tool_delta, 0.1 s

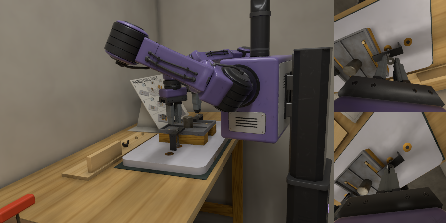R 123 231 1230, -1 100 0, 80 1 59, 3. L 13 234 998, -1 100 -1, -81 -1 -59, 21. Base. Camera 363, -1 20 98, 100 6 0

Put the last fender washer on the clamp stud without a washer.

R500499500500500500497 L502490512501500500479 B500500500
